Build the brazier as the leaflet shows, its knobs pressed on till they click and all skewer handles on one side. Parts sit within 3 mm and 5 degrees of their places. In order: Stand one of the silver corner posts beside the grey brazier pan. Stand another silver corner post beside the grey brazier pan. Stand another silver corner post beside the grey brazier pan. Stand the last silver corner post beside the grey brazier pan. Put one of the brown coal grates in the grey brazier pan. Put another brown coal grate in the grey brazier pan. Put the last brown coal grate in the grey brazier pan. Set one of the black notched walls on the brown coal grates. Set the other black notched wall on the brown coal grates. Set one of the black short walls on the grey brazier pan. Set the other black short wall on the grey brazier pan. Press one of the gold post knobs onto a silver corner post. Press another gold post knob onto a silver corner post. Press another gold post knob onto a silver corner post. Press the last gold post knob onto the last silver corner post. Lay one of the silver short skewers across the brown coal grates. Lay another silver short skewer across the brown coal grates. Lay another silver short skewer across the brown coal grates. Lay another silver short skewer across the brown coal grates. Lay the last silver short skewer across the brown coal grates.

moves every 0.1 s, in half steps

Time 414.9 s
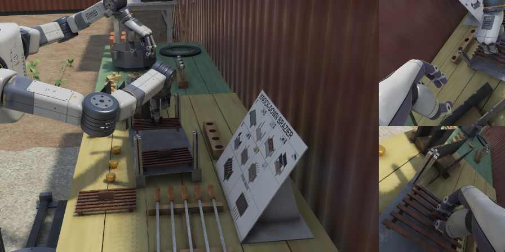C524 R467660632500600500481500598003t516538624i523556625m507555626r490543556l478542551e437617537 L450614687500600500405500530037t515479625i524427626m507427625r490460566l479460559e363598736

R501524506
R500510500
hold
hold
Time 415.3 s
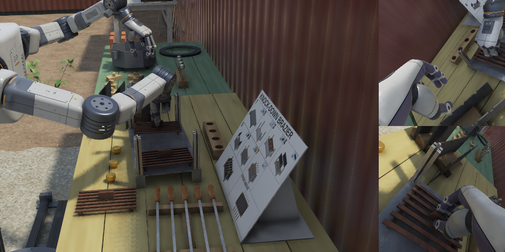C524 R467663632500600500481500598003t516538624i523556625m507555626r490543556l478542551e436619538 L450614687500600500405500530037t515479625i524427626m507427625r490460566l479460559e363598736

hold
hold
hold
R500494500t500521491m499489495
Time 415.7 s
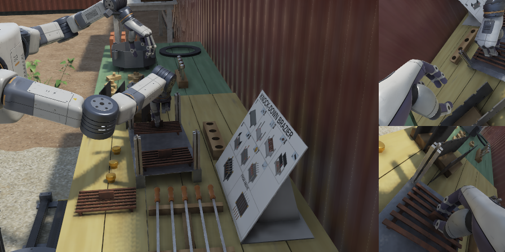C524 R467663632500600500481500598003t516538624i523556625m507555626r490543556l478542551e436619538 L450614687500600500405500530037t515479625i524427626m507427625r490460566l479460559e363598736

hold
hold
hold
R498496501
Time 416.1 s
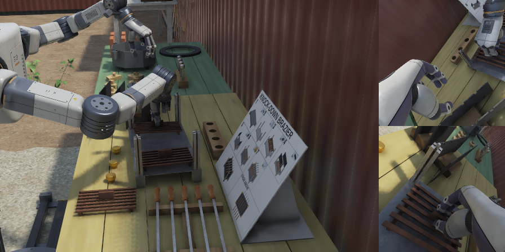C524 R467663632500600500481500598003t515538624i523555625m507555626r490543556l478542551e436619538 L450614687500600500405500530037t515479625i524427626m507427625r490460566l479460559e363598736

R498500504504498500500
R497504506507498500500
R497506506507500500500
R497504506506500499500t501521491i498490496m498488493
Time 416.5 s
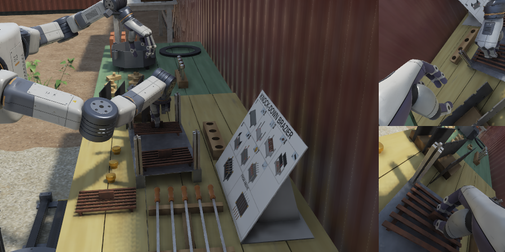C524 R467664634500600504481496598003t515538624i523555625m507555626r490543556l478542551e435621538 L450614687500600500405500530037t515479625i524427626m507427625r490460566l479460559e363598736

R497504506506498499500
R499504505506498499500
R499506505
R498506504
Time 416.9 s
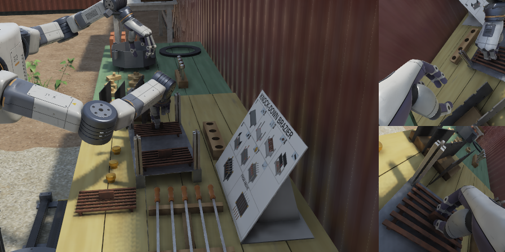C524 R467666635501600507480493598003t515537624i523555625m506555626r490543556l478542551e435623538 L450614687500600500405500530037t515479625i524427626m507427625r490460566l479460559e363598736

hold
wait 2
Lt500501500i500498500
Rm499489495 Lt500508501i500489502m500494501r500501506l500501502
Lt500520501i499478501m499482502r499497529l501503517
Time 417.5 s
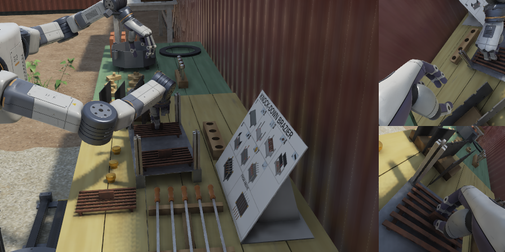C524 R466667635501600507480493598003t515537624i523555625m506555626r490543556l478542551e435624538 L450614687500600500405500530041t515481625i524424626m507426626r490460567l479461560e363598736

Lt500528499i497475499m498472500r496469552l499489540
Lt501525498i497478497m498473499r497444548l493456546
Lr499443527l492436526
Lr500460505l493449505
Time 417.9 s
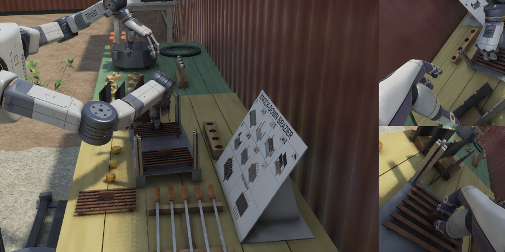C524 R466667635501600507480493598003t515537624i523555625m505555626r490543556l478542551e435624538 L450614687500600500405500530096t515510624i521396625m505396626r487413623l474424610e363598736

Lr501481498l499476495
Lr500491498l501492497
Ll501495497
hold
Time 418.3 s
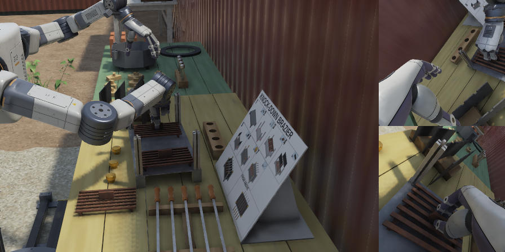C524 R466667635501600507480493598003t515537624i523555625m505555626r490543556l478542551e435624538 L450614687500600500405500530096t515512623i521395624m505394626r488394621l473398604e363598736

hold
R500498500t501514495i499493498m500493497
Rt500503499i500498499m500498499
Rt500498500i500502500m500501500
Rt500497500i500504500m500504500
Rt500494500i500507500m499509500r500499501l500500501
R499500498t500490500i500509500m500512499r500498504l501498503
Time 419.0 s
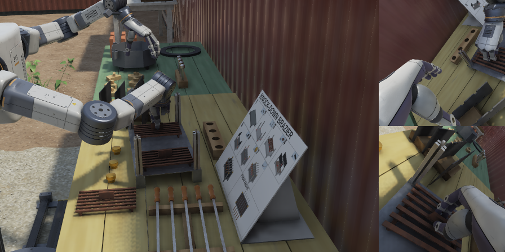C524 R467666635501600508480493598011t515534624i524559625m505559626r490543556l478542551e435624538 L450614687500600500405500530096t515512623i521395624m505394626r488394621l473397603e363598736

Rt500493500m501508499r500499503l501498506
Rt500497500r500498506l500499503
Rr500499504l501498503
Rl501498503
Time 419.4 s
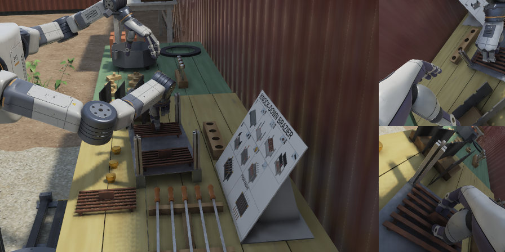C524 R466666635501600507480493598025t515527624i523566625m506567625r490541561l478540555e435624538 L450614687500600500405500530096t515512623i521395624m505394626r488394621l472397603e363598736

R500494500r500500502e503488498
R500482500r500500502
R496468498r500500502l500500501
R490464494r500500502l500501501
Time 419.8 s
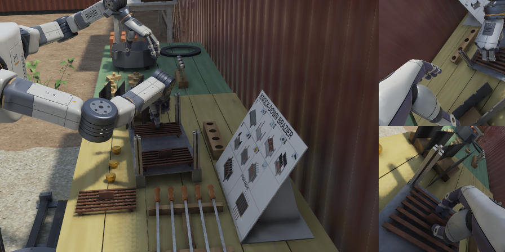C524 R466663635501600507480493598025t515527624i523566625m506567625r490540564l479538558e435621537 L450614687500600500405500530096t515512623i521395624m505394626r488394621l472397603e363598736

R474466480r500500502
R455476464498502501500
R440484445
R431492429498502501500
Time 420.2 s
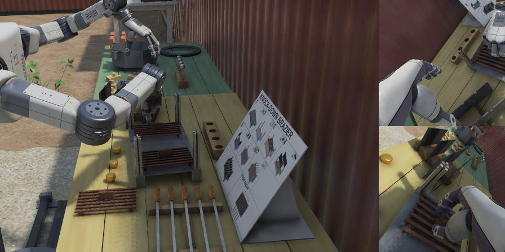C524 R458657628501600507481494598025t515527624i523566625m506567625r490540566l478539559e434620527 L450614687500600499405500530096t515512623i521395624m505394626r488394621l472397603e363598736

R428496417
R432500412498502501500e468496403
R439504408497502502500
R446506404497502502500
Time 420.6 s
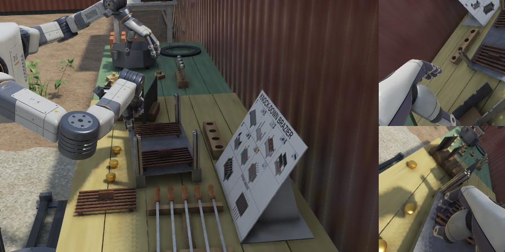C524 R445657612501600506482494598025t515527624i523566625m506567625r490540566l478539559e428620506 L450614687500600499405500530096t515512623i521395624m505394626r488394621l472397603e363598736

R454508402497502502500
R459508399
R467510396498502501500
R473512395497502502500
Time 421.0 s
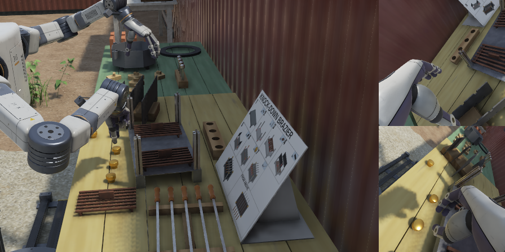C524 R435658591501600504483496599025t515527624i523566625m506567625r490540566l478539559e415618486 L450614687500600499405500530096t515512623i521395624m505394626r488394621l472397603e363598736

R478512392497502502500
R486512393
R493514393498502501500
R499516392497502502500
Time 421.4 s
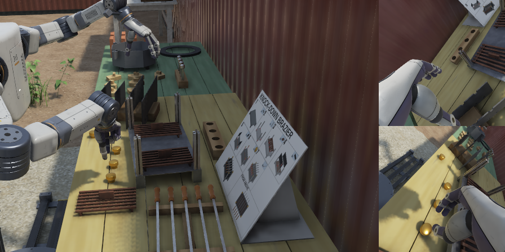C524 R431662566501600503485497599025t515527624i523566625m506567625r490540566l478539559e397612470 L450614687500600499405500530096t515512623i521395624m505394626r488394621l472397603e363598736

R507518394497502502500
R515520396
R520520404497502499500
R521522418
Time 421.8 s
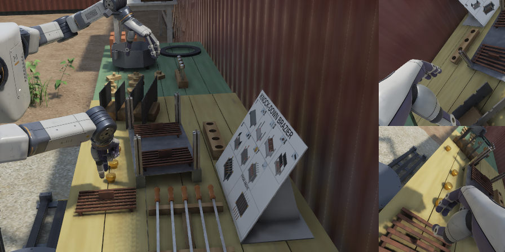C524 R433665544500600501487499599025t515527624i523566625m506567625r490540566l478539559e383605463 L450614687500600500405500530096t515512623i521395624m505394626r488394621l472397603e363598736

R520522439
R514520464498500501500
R509514483
R504506495
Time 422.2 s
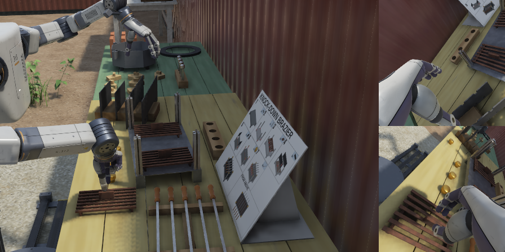C524 R436670535500600500487500599025t515527624i523566625m506567625r490540566l478539559e381604462 L450614687500600500405500530096t515512623i521395624m505394626r488394621l472397603e363598736

hold
hold
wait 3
R501500502
hold
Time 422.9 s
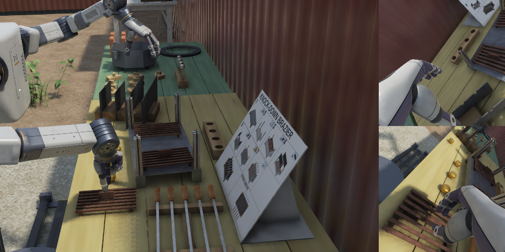C524 R436670535500600500487500599025t515527624i523566625m506567625r490540566l478539559e381604462 L450614687500600500405500530096t515512623i521395624m505394626r488394621l472397603e363598736

hold
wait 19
R500510500
R500520500500502500500
R499530498
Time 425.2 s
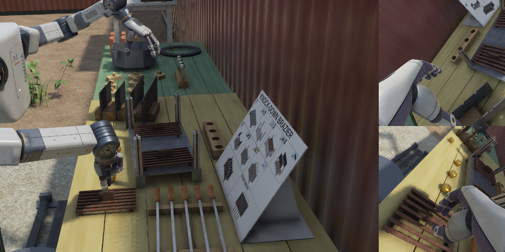C524 R437672535500600500487500599025t515527624i523566625m506567625r490540566l478539559e382604462 L450614687500600500405500530096t515512623i521395624m505394626r488394621l472397603e363598736

R501536497t500505500i500495500m501495500e509502504
R500532500e505502501
R502520499i500495500m500495500
R498512501t500504500i500494500m500494500
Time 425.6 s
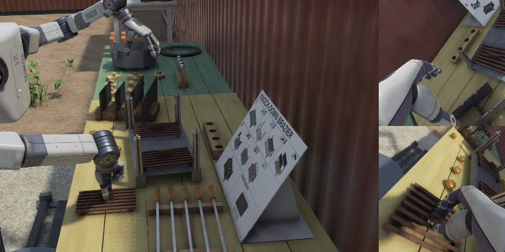C524 R437677535500600500488500599016t515531624i524562626m507563626r490540566l478539559e383605463 L450614687500600500405500530096t515512623i521395624m505394626r488394621l472397603e363598736

Rt500504500i500495500m500494500
Rt500504500i500494500m500494500
Rt500504500i500494500m500494500
Rt500504500m500499500
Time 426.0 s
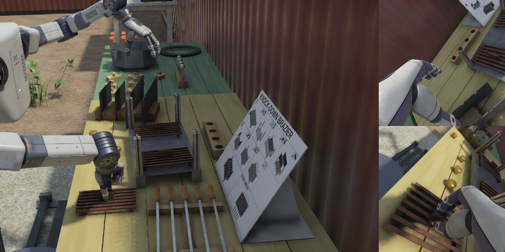C524 R437678535500600500488500599007t515535624i524557626m507557626r490540566l478539559e383606463 L450614687500600500405500530096t515512623i521395624m505394626r488394621l472397603e363598736

Rt500504498i499497498m500497498
R501500497t501513495i498494497m499493496r500500498l501500498
Rt502520491i497490495m499489494r500500497
Rt503521491i498488495m499489494l501500497
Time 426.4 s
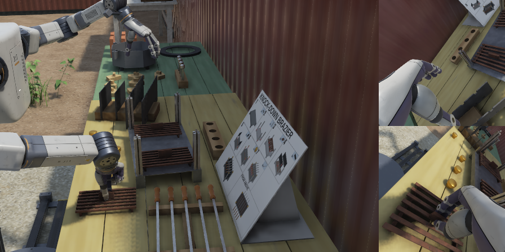C524 R437678535500600500488500599004t515537624i523555626m506555625r490540564l479539558e383606463 L450614687500600500405500530096t515512623i521395624m505394626r488394621l472397603e363598736

Ri498488495m499489494r500500497
Rr500500497l501500498
Rt502520492l500500498
Rr500500497l500500498
hold
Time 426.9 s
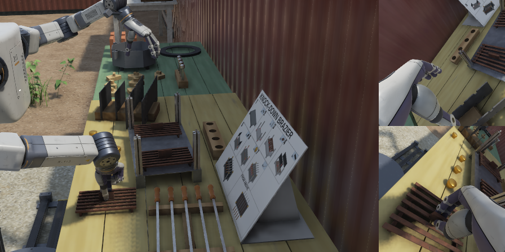C524 R437678534500600500488500599003t515537624i524555625m506555625r490540560l479539554e383606463 L450614687500600500405500530096t515512623i521395624m505394626r488394621l472397603e363598736

Rr500501497l500501498
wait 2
Rr500501498l500501498
hold
R500494500 L500502500t500487501i500512501m499508499r500509500l500507504
R500486500r499501499l500501500 L500512504t500483501i500516501m499512499r500512500l500510505
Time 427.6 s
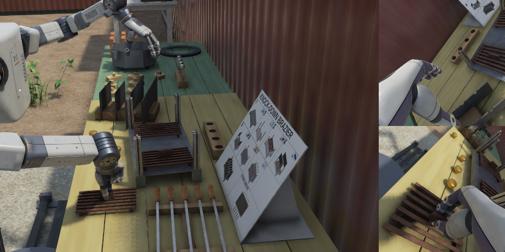C524 R437678534500600500488500599003t515537624i524555625m506555625r490542556l478541551e383606463 L450614687500600500405500530096t516509624i521397625m504396626r488395622l472398604e363598736

R500472500 L500524512t499485501m500511500r500512500l500510505
R498454501 L500540521499500498500t499487500i500511500m500513500r500512500l500511503
R498430501 L502558531500498496500t500486500i500512500m500513500r500512500l500511502
R501412502 L505572544499498494500t500487500i500512500m500512500r500512500l500514501
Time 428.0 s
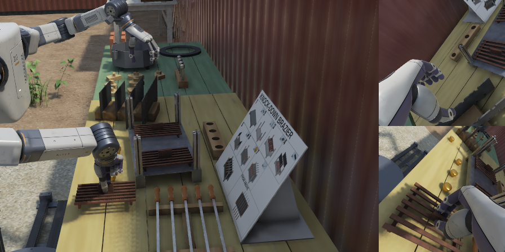C524 R437670534500600500488500599003t515537624i524555625m506555625r489542556l478542551e381603462 L451622691501600499405501530061t515490624i521416625m504413625r488412621l473414609e358599737

R501400502 L507580552499500494500t500489500i500512500m500512500r500512500l500511500
R500394500 L507582556498500492500t500491500i500512500m500512500r500512500l500511500
R500394500 L507578556498500492500t500491500i500512500m500512500r500512500l500510500
R500396500 L505570548499498494500t500492500i500505500m500512500r500511500l500504500
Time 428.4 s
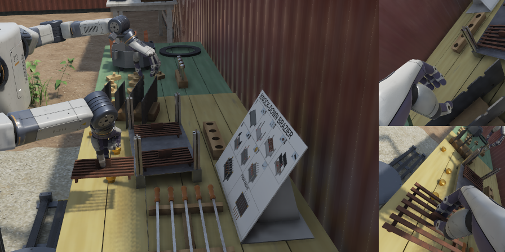C524 R437649534500600500488500599003t515537624i524555625m506555625r489542556l478542551e379599461 L453639702506600498405507530033t515477624i521431626m504427625r488427622l472428610e350601738

R501402502 L504558535t500497500i500504500m500505500r500505500l500505500
R504416507 L503542521499500498500t500497500i500502500m500504500r500504500
R510434522 L501524509499500498500t500497499i500504499m500500499
R522446545 L499512503t500499500i500501500m500501500r500501500
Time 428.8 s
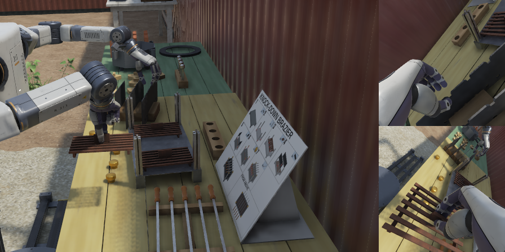C524 R437633535500600500488500599003t515537624i524555625m506555625r489542556l478542551e383598462 L453648707508600497405508529024t515473625i521435626m504434625r488433622l472432610e348602738

R532458567500498500500e581512536 Lt500495499i500503500m500501500r500501500
R540470583e593512548 Lt501489498i500505499m500503500
R543480593500498500500e596514557 Lt500501500i500499500m500501500
R544492595500498500500e589516561 Lt500504501
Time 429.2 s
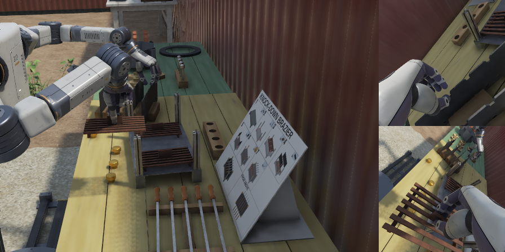C524 R444625550500600500487500599003t515537624i524555625m506555625r489542556l478542551e401601471 L453649707508600497405508529013t515465623i521439625m504436625r488435622l472433610e348602738

R544500595500496500500e587512569
R544506595e579508572 L498500501
R544512595501498497500
R543518593501498497500
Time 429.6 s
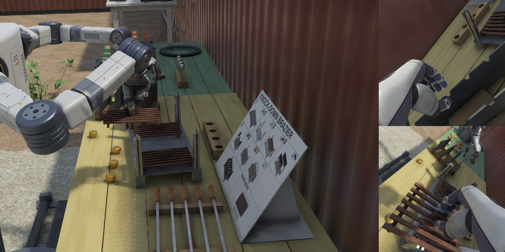C524 R455627572499600500484500599003t515537624i524555625m506555625r489542556l478542551e418604486 L453649707508600497405508529021t515471624i521435625m504435625r488435622l472433610e348602738

R542524591
R540532588500498500500
R539540586
R538550580501498497500
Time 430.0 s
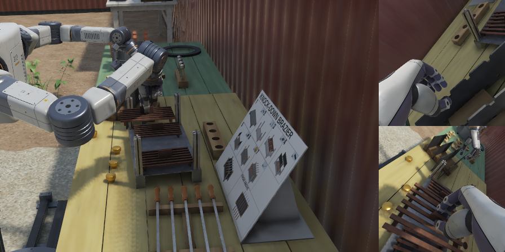C524 R464634591499600499483500599003t515537624i524555625m506555625r489542556l478542551e429607503 L453649707508600497405508529021t515471624i521435625m504435625r488435622l472433610e348602738

R535558575501498497500e528518567
R529568562502498499500
R524572549502498499500
R515568530
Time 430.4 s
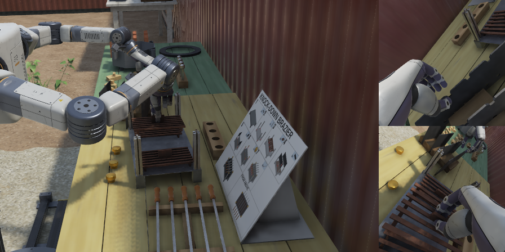C524 R471649605499600500481500598003t515537624i524555625m506555625r489542556l478542551e434613516 L453649707508600497405508529021t515471624i521435625m504435625r488435622l472433610e348602738

R508556518
R502540508
R499522503
R499506498
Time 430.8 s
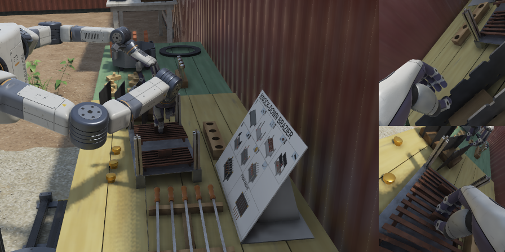C524 R472658608499600500481500598003t515537624i524555625m506555625r489542556l478542551e433618519 L453649707508600497405509529021t515471624i521435625m504435625r488435622l472433610e348602738

R499498498
hold
hold
R498498501
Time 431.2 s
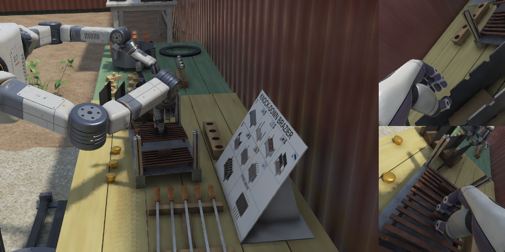C524 R472659607500600500481500598003t515537624i524555625m506555625r489542556l478542551e433618518 L453649707508600497405509529021t515471624i521435625m504435625r488435622l472433610e348602738

R497502499502500499500
R497506499503500498500
R497506499503500498500
R497506499
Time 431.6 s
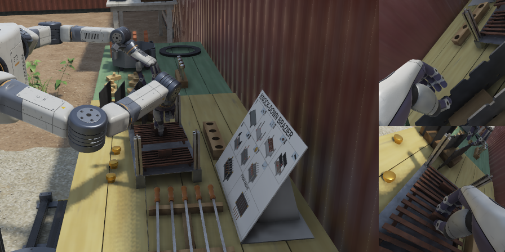C524 R472661607501600502481498598003t515537624i524555625m506555625r489542556l478542551e432619517 L453649707508600497405509529021t515471624i521435625m504435625r488435622l472433610e348602738

R498506501502500499500
R498508501
R498508501
R499508498
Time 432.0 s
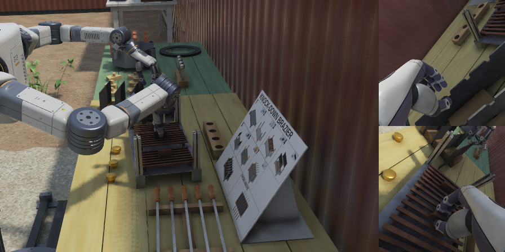C524 R472663608501600503481498598003t515537624i524555625m506555625r489542556l478542551e432621517 L453649707508600497405509529021t515471624i521435625m504435625r488435622l472433610e348602738

R499508498
R500508500
R500508500
R498506501e499498498
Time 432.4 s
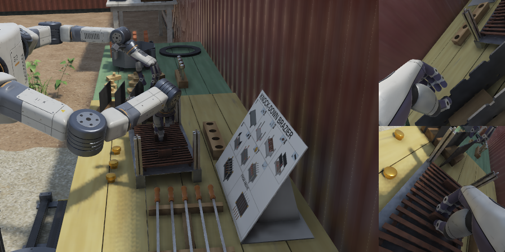C524 R472666607501600503481498598003t515537624i524555625m506555625r489542556l478542551e431622517 L453649707508600497405509529021t515471624i521435625m504435625r488435622l472433610e348602738

R498506501e499498498
Re499500498
hold
hold
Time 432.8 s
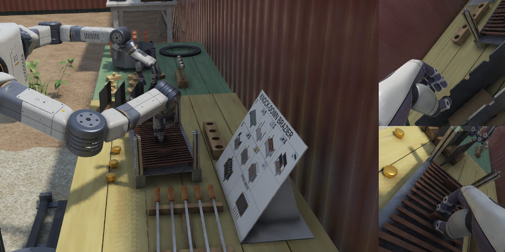C524 R472667608501600503481498598003t515537624i524555625m506555625r489542556l478542551e431622517 L453649707508600497405509529021t515471624i521435625m504435625r488435622l472433610e348602738

Rt502519493i497488495m499491496r500501500 L500500500
R500500500t501509497i499494498m500495498 L500510500
R500498500t500499500i500501500m500501500r500499500 L499522498
Rt500498500i500503500m500502500r500499500 L501542497
